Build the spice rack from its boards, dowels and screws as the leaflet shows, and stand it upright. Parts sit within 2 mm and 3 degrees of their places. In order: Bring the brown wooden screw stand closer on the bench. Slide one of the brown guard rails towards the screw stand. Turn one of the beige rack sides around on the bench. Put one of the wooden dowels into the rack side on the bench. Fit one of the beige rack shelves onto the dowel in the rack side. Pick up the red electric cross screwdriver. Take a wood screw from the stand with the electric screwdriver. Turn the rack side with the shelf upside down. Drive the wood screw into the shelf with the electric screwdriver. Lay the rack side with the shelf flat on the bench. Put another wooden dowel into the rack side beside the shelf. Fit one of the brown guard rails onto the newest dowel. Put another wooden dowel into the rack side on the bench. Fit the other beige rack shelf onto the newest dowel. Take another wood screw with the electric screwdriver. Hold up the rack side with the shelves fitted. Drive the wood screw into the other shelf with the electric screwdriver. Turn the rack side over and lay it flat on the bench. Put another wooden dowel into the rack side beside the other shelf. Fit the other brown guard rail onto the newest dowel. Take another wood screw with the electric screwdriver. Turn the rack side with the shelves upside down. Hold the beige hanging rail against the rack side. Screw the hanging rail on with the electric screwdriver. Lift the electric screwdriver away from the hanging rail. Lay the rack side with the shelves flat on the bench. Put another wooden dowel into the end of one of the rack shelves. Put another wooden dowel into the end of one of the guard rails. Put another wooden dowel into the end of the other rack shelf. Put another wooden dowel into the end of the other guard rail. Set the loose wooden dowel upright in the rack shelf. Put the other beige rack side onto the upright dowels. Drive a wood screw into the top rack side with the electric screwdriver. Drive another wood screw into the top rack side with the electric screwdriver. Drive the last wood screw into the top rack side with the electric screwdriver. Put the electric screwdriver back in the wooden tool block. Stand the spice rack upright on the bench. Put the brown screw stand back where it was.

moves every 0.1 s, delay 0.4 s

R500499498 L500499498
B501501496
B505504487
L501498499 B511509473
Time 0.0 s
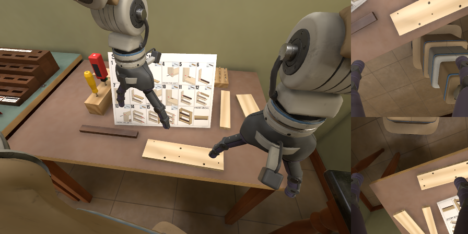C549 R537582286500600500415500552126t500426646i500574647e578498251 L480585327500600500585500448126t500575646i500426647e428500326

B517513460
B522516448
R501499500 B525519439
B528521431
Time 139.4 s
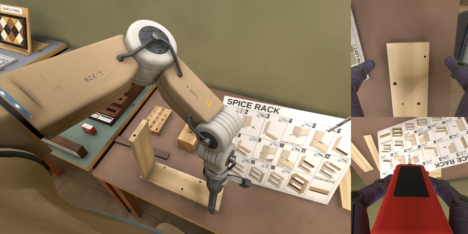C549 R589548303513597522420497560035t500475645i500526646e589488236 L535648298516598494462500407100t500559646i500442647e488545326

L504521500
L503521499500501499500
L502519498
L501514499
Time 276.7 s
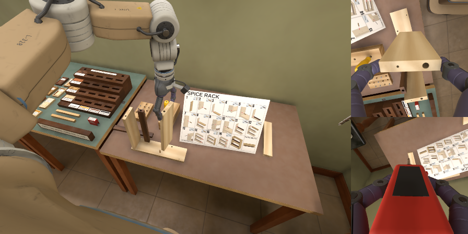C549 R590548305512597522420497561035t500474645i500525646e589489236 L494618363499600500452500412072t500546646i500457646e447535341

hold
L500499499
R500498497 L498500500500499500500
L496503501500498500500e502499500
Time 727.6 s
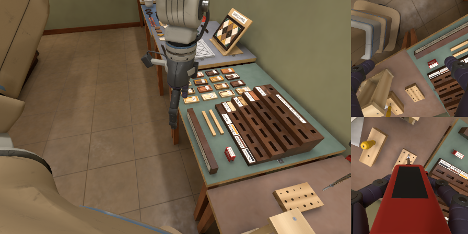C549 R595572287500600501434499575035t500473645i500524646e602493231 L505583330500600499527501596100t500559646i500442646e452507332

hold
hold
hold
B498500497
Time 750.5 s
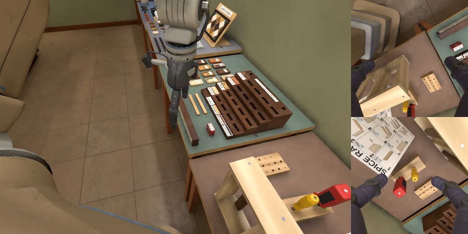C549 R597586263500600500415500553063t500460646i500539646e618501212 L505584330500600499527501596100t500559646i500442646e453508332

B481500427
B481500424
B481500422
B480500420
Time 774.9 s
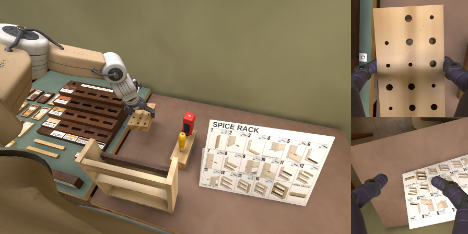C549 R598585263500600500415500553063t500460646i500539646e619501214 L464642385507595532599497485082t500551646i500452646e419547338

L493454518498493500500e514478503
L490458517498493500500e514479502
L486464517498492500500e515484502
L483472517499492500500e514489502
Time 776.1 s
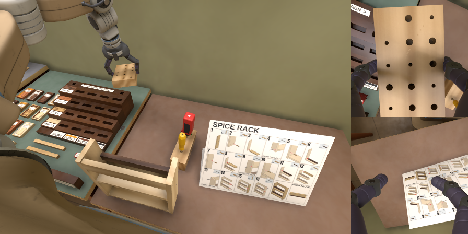C549 R598585263500600500415500553063t500460646i500539646e619501214 L449606405501597526599495513082t500551646i500452646e426530339

hold
hold
L500497496
hold
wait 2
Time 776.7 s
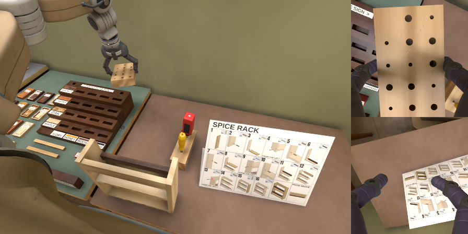C549 R598585263500600500415500553063t500460646i500539646e619501214 L448606406501597526599495513082t500551646i500452646e426530339

B501499497
B502494487
B504488474
L504496496500500500500 B507482460
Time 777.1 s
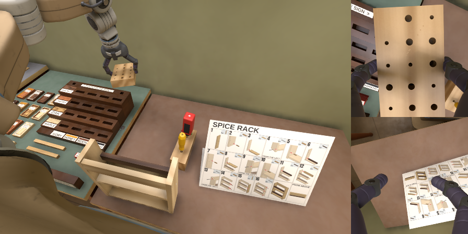C549 R598585263500600500415500553063t500460646i500539646e619501214 L448606406501597526599495513082t500551646i500452646e426530339

B509476448
B510471438
B510468431
B511467428
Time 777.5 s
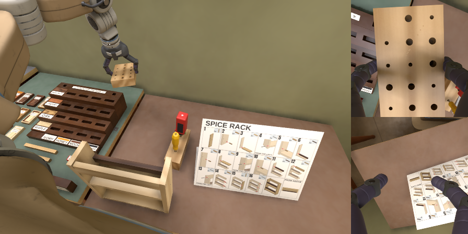C549 R599585263501600500415500553063t500460646i500539646e620501214 L449606405501597526599495513082t500551646i500452646e427530338

B511465425
B511465424
B511467428
B510470436
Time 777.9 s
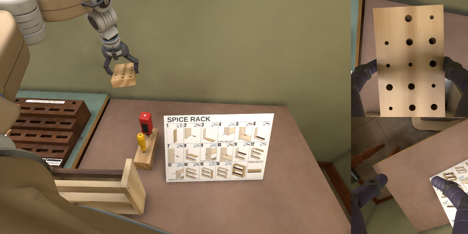C549 R598585263500600500415500553063t500460646i500539646e619501213 L449606405501597526599495514082t500551646i500452646e425530338

L499498498 B508475447
B507480457
B505487470
B503493484
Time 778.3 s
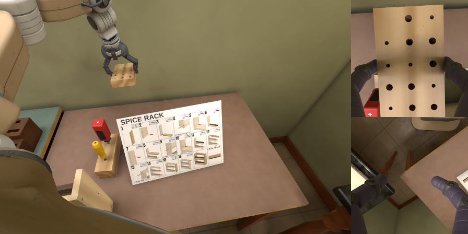C549 R597585263500600500415500553063t500460646i500539646e618501214 L448605405501597526599495514082t500551646i500452646e425530338

B502498492
B507499486
B513498473
B520496460
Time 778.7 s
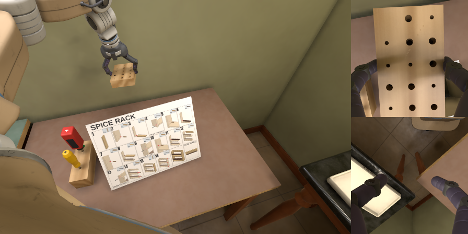C549 R597585263500600500415500552063t500460646i500539646e617501214 L448605406501597526599496514082t500551646i500452646e424530339

B525494448
B530492437
B533492431
B536491426
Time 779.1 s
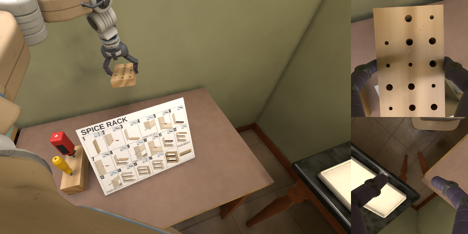C549 R598585264501600500415501552063t500460646i500539646e620501215 L449606406502597526599495514082t500551646i500452646e428531339

B536491424
B536491426
B533492431
B530492438
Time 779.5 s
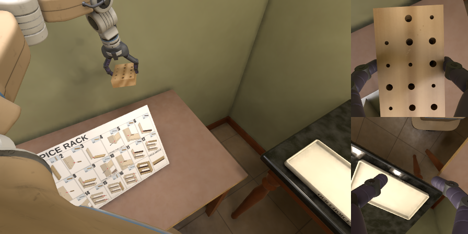C549 R598585263500600500415500553063t500460646i500539646e619501214 L449606406501597526599495514082t500551646i500452646e426530339

B526493446
B521495457
B514497471
B507499484
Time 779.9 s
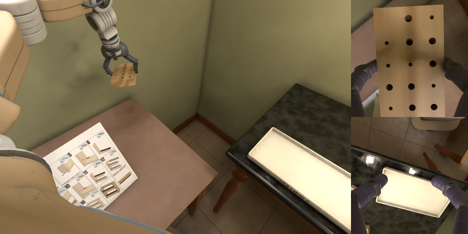C549 R597585262500600500415500553063t500460646i500539646e618501213 L448606405501597526599495514082t500551646i500452646e425530338

hold
hold
hold
hold
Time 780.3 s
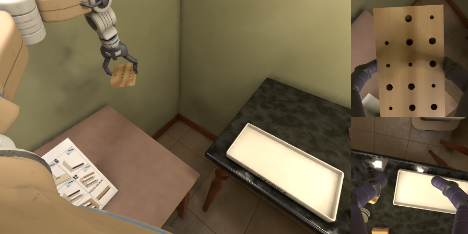C549 R597585262500600500415500553063t500460646i500539646e618501213 L448606405501597526599495514082t500551646i500452646e424530338

hold
hold
hold
hold
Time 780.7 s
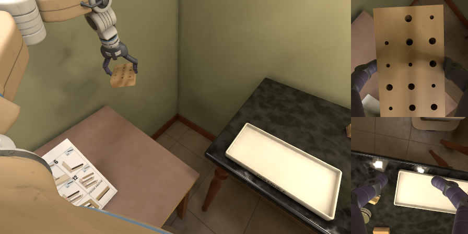C549 R598585263500600500415500552063t500460646i500539646e619501214 L448606406501597526599495514082t500551646i500452646e426530339

hold
hold
L500498497
L498500496500499500500
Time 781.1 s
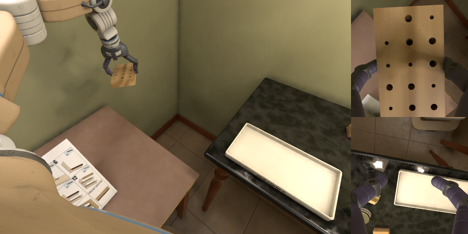C549 R597585263500600500415500553063t500460646i500539646e619501214 L448606406501597526599495514082t500551646i500452646e426530339

L493503495500497500500
L489507493500496500500
L484512491500495499500
L480516489501493499500
L475520488501491499500
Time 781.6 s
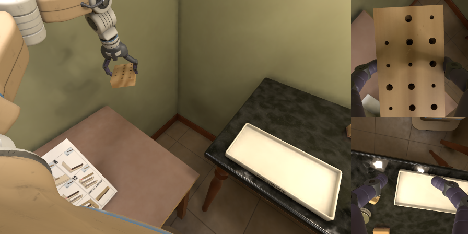C549 R598585263500600500415500553063t500460646i500539646e619501214 L448607405501597526599495515082t500551646i500452646e424531338

L471523486500490499500
L468525485500489499500
L467526485500488499500
L466527485500488499500
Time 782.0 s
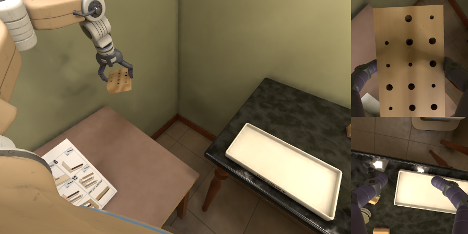C549 R597585263500600500415500552063t500460646i500539646e619501214 L440613402500596527597494523082t500551646i500452646e415535336

L466527484500488499500
L466527484501488499500
L466527485501488499500
L467527485500489499500
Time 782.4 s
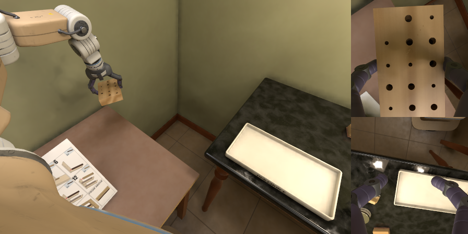C549 R598585263500600500415500552063t500460646i500539646e619501214 L426626397496597526592493540082t500551646i500452646e406541332

L466527484500489500500
L466527485501488500500
L467528485501489500500
L468529485501490502500
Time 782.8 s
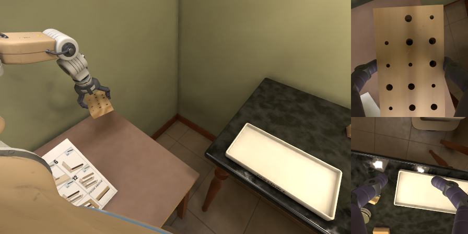C549 R598585263500600500415500553063t500460646i500539646e619501214 L411639391493597525583491555082t500551646i500452646e399547327

L470530485501492504500
L474530487501494506500
L477529488501495507500
L481525490501496507500
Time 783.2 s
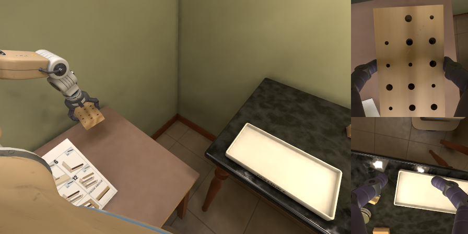C549 R598585263500600500415500553063t500460646i500539646e619501214 L396652386489596524573491568082t500551646i500452646e397552325

L485521491501497506500
L489515493501499505500
L493509495501499504500
L495504496
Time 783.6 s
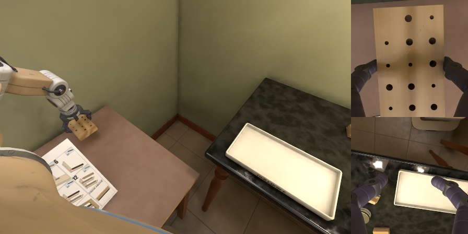C549 R598585263500600500415500553063t500460646i500539646e619501214 L385666381479595524566496575082t500551646i500452646e400560326

L498501497
L499499498500500501500
hold
hold
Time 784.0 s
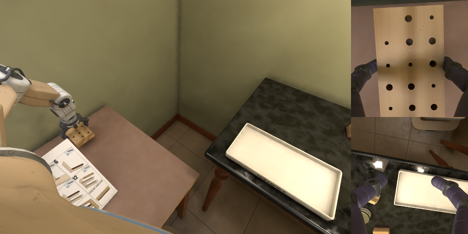C549 R598585263500600500415500553063t500460646i500539646e619501214 L380673379472593524565500576082t500551646i500452646e403565326

hold
hold
hold
L501496499
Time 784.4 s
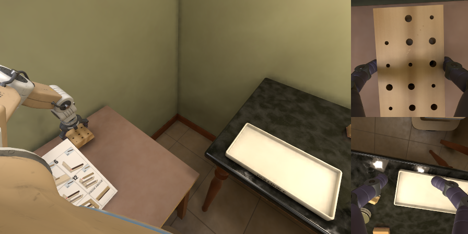C549 R598585263500600500415500553063t500460646i500539646e619501214 L380674379471593524564501576082t500551646i500452646e404565326

L501496500
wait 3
L500505497501500500500
L500513496
L501514497
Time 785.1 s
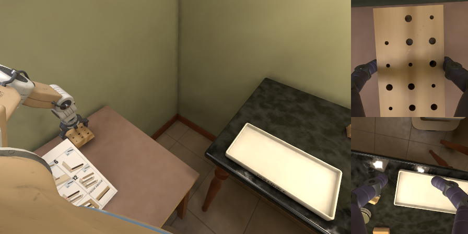C549 R598585263500600500415500553063t500460646i500539646e619501214 L380674379471593524564501576082t500551646i500452646e404565327

L501512498
L501508498501500500500
L501505498
L501502498
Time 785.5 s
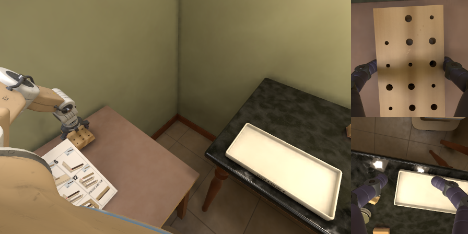C549 R598585263500600500415500553063t500460646i500539646e619501214 L380679379471593524564500576082t500551646i500452646e407570326

hold
hold
Lt500464495i500552485
Lt500488500i500519499
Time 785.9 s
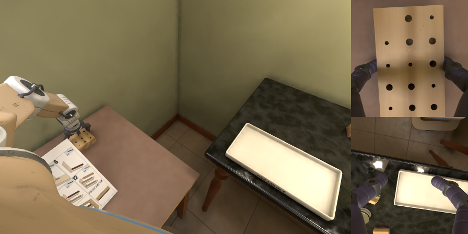C549 R598585263500600500415500553063t500460646i500539646e619501214 L380683378471593525564500576082t500551646i500452646e409574326

Lt500501500i500499500
L500498498t500503500i500497500
Lt500504500i500495500
Lt500508500i500490500
hold
Lt500503500i500495500
hold
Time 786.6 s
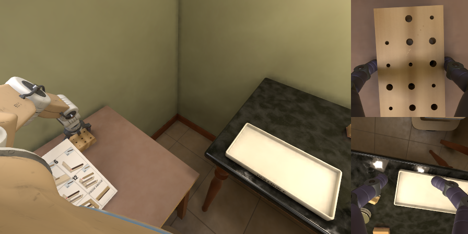C549 R598585263500600500415500553063t500460646i500539646e619501215 L380683379471592525564500576088t500554646i500449646e409574326

Lt500498500
hold
hold
hold
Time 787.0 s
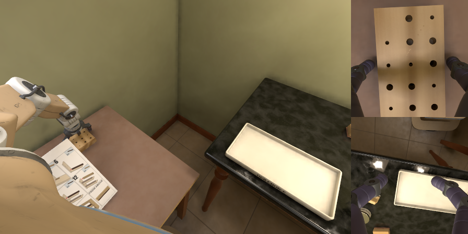C549 R598585263500600500415500553063t500460646i500539646e619501215 L380683379471592525564500576101t500559646i500441647e409574326

hold
L500488499
L500477499
L502467499
L504461498
L510458497
L516458496e484471496
L520463495e489477496
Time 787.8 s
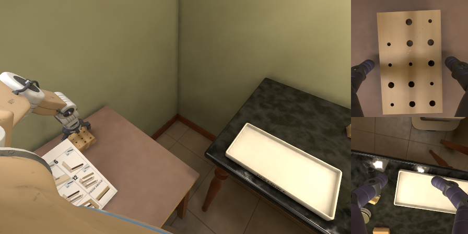C549 R598585263500600500415500553063t500460646i500539646e619501215 L380677379471592525565500576101t500559646i500441647e403566326

L521466496
L517473497
L513480497
L506489498
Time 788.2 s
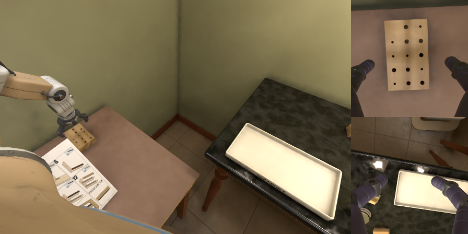C549 R598585263500600500415500553063t500460646i500539646e619501215 L385660378471592525565499576101t500559646i500441647e395553323

hold
hold
hold
hold
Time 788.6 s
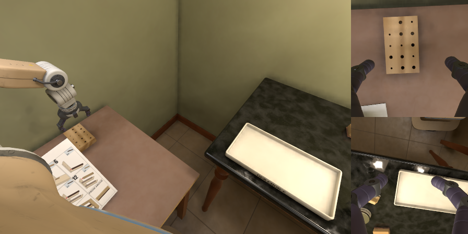C549 R598585263500600500415500553063t500460646i500539646e619501215 L391650377471592525565499576101t500559646i500441647e392549322

L501498498
hold
hold
hold
hold
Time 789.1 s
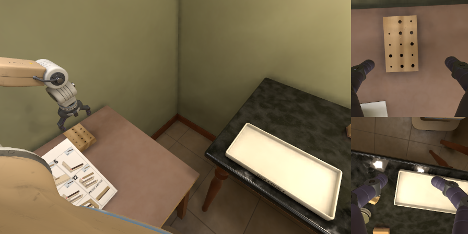C549 R598585263500600500415500553063t500460646i500539646e619501215 L391650377471592525565500576101t500559646i500441647e393549322

hold
hold
hold
hold
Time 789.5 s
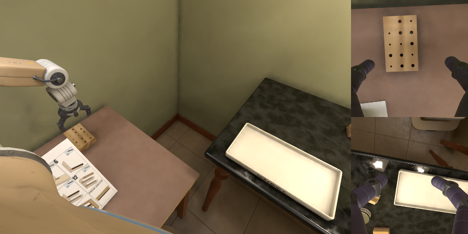C549 R598585263500600500415500553063t500460646i500539646e619501215 L391650377471592525565500576101t500559646i500441647e393549322

hold
hold
hold
hold
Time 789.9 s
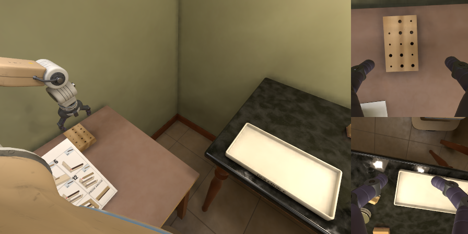C549 R598585263500600500415500553063t500460646i500539646e619501215 L391650377471592525565500576101t500559646i500441647e393549322

done
